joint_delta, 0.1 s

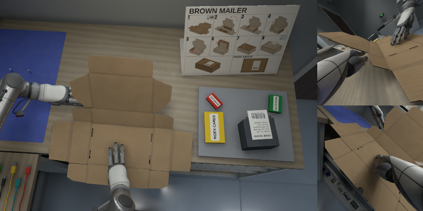R joints 6 8 -60 107 -20 -75 49, 435 42 850, 4 1 -100, 96 26 4, 45, tips 30 102 104, 29 155 104, 3 171 103, -20 158 103. L joints 43 34 -25 56 101 -76 -82, 695 241 914, 4 -33 -94, -10 94 -33, 37, tips 30 -105 101, 26 -151 110, 5 -165 110, -19 -156 106. Torso joints 873. Base. Camera 378 -117 1882, 33 2 -94, 6 -100 0

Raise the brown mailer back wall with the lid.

R508494507495535476487483t501503498i500500499m501490512r501497504 L475521465591500512538503t500500500i506495491m500500500r500499500 B500500500
